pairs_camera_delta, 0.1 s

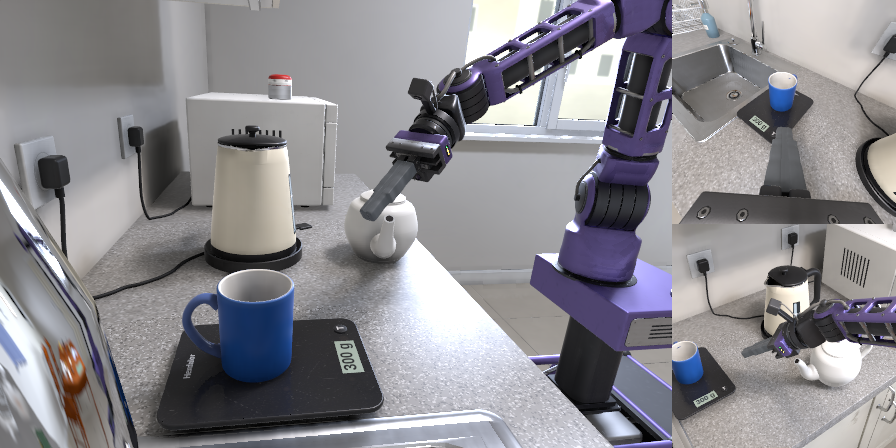R 47 -18 561, -60 72 -35, -69 -25 68, 0. Camera 317, 5 -95 -31

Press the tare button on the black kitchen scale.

position x=-10 y=+46 z=-24 rotation rx=+0.6 ry=-0.1 rz=-0.6 grip=+1
